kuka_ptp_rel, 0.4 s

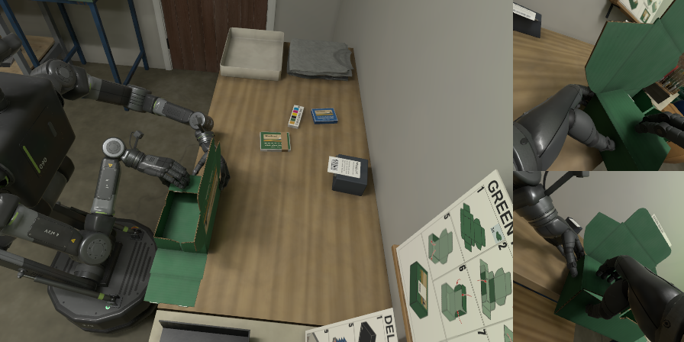R joints 36 -2 -73 111 -39 -107 59, 418 63 884, 50 -15 -85, 86 -5 51, 61, tips 14 8 124, 21 83 125, 4 84 126, -13 83 122, -27 86 110. L joints 35 38 -35 88 98 -49 18, 508 100 857, -26 -85 -45, -96 26 6, 90, tips 15 5 125, 22 -100 124, 4 -100 125, -13 -99 121, -27 -97 106. Torso joints 264. Base. Camera 700 -602 1822, -2 62 -78, 100 9 4

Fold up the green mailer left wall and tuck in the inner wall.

R: PTP_REL {A1 -2.06, A2 1.82, A3 4.67, A4 1.32, A5 7.94, A6 0.98, A7 11.90}
R: GRIP(42.2)
R: SET_thumb({thumb_x -0.2, thumb_y 4.0, thumb_z -0.2})
R: SET_index({index_x 0.0, index_y -3.8, index_z -0.2})
R: SET_middle({middle_x 0.2, middle_y -1.7, middle_z -1.1})
R: SET_ring({ring_x 0.0, ring_y -5.4, ring_z 0.0})
R: SET_little({little_x 0.0, little_y -6.2, little_z 0.1})
L: PTP_REL {A1 0.03, A2 0.97, A3 -1.15, A4 1.17, A5 -0.49, A6 2.00, A7 1.64}
L: GRIP(75.3)
L: SET_index({index_x -0.8, index_y 1.1, index_z 0.2})
L: SET_middle({middle_x 1.0, middle_y 0.5, middle_z -0.2})
